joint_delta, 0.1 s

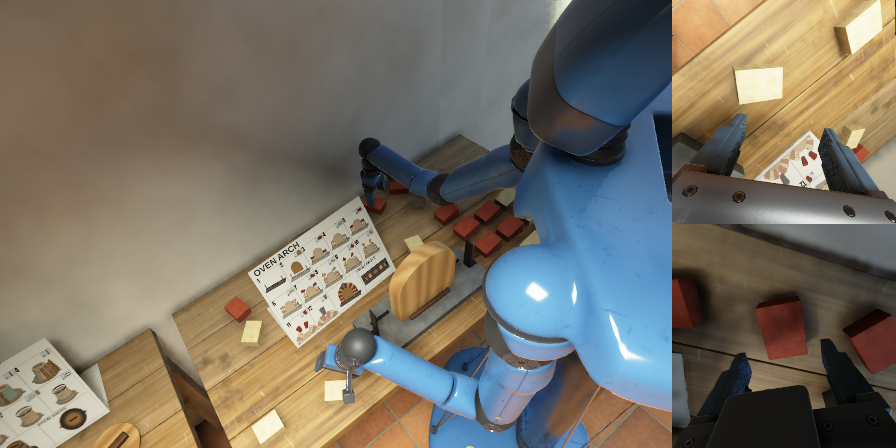R joints 29 35 61 0 -96 -19, 565 -486 80, -1 0 -100, -17 -99 0, 78. L joints 0 -6 127 0 -96 -80, 467 215 150, 42 0 -91, 89 17 42, 78. Torso joints 723. Base. Camera 156 551 1194, 34 -58 -74, -93 -34 -16

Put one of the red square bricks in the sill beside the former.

R501499491500515495500 B500500500
